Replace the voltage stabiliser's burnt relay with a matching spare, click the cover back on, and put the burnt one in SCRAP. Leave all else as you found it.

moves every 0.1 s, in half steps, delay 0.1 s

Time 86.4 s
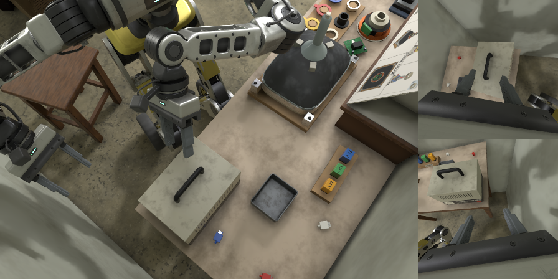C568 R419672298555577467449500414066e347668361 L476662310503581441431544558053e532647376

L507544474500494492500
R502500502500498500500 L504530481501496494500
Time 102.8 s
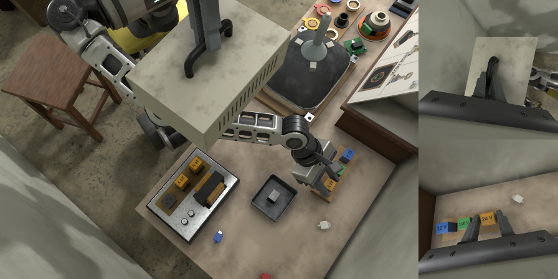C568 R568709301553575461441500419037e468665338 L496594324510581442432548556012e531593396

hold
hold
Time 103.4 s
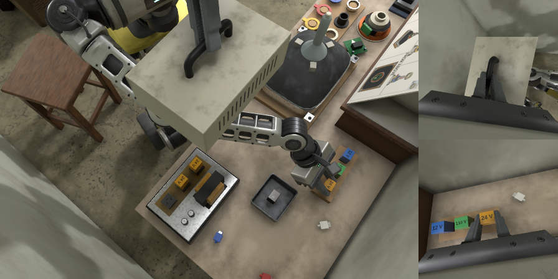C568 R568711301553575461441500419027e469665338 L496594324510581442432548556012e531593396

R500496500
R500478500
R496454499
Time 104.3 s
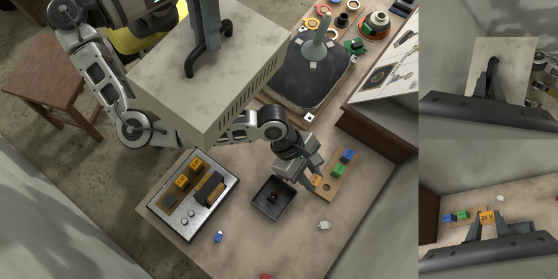C568 R551692299553575460440500420027e454663324 L496594324510581442432548556012e531593396

R393482488
R391484488500502502500
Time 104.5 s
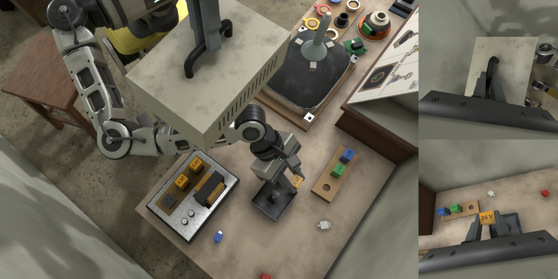C568 R537689298553575460440500420027e438665317 L496594324510581442432548556012e531593396

R391482488
R394482490
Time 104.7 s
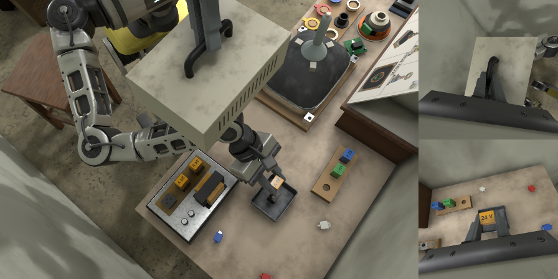C568 R525687297552575460439500421027e427666314 L496594324510581442432548556012e531593396

R394486490502502500500
R391490488
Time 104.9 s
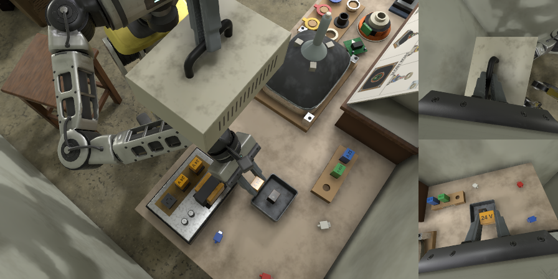C568 R514686296552575460439500421027e417666313 L496594324510581442432548556012e531593396

R391496488500502502500
R391500488500502502500
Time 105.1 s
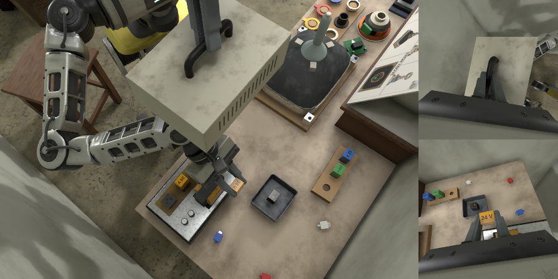C568 R502685294552575459438500421027e405665313 L496594324510581442432548556012e531593396

R391504488
R391508488500502500500
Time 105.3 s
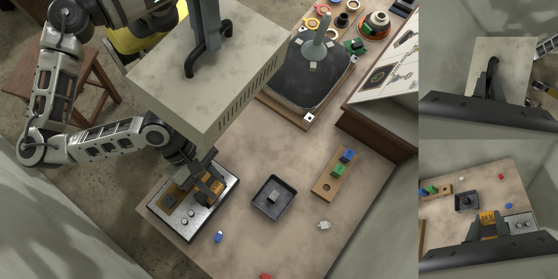C568 R491685293552575459438500422027e393664315 L496594324510581442432548556012e531593396

R391510488
R398512489
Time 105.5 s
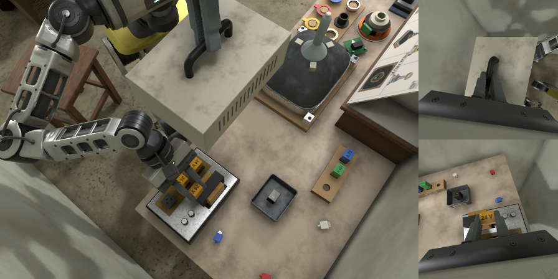C568 R479686292551575459437500422027e381662319 L496594324510581442432548556012e531593396

R418526491
R441542494502502500500
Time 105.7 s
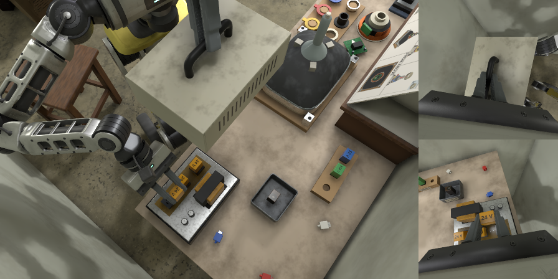C568 R471687291551575458437500422027e375660322 L496594324510581442432548556012e531593396

R469548498
R490544500
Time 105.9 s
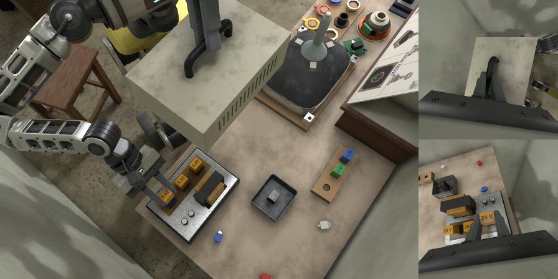C568 R465694291551575459437501423027e367657327 L496594324510581442432548556012e531593396

R500528500
hold
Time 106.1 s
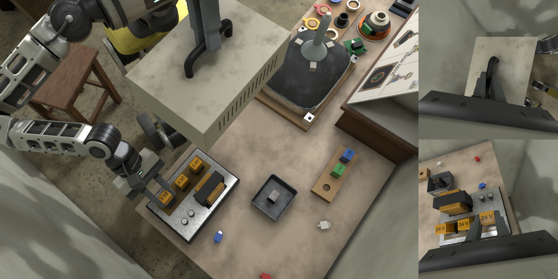C568 R465697291551575459437501423027e366658328 L496594324510581442432548556012e531593396

hold
R500500500
hold
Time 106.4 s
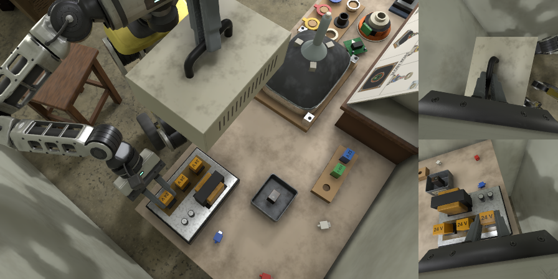C568 R465697291551575459437501423027e367658328 L496594324510581442432548556012e531593396

R500504500498498502500
R500510502
R500518502
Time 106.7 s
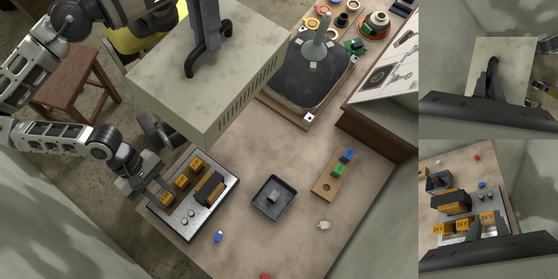C568 R465698291551576459437499422027e367659328 L496594324510581442432548556012e531593396

R500524500
R500528500
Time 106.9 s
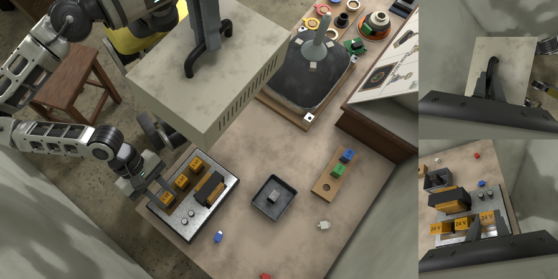C568 R466700291551575458437499422027e367659328 L496594324510581442432548556012e531593396

R500538500
R500548500
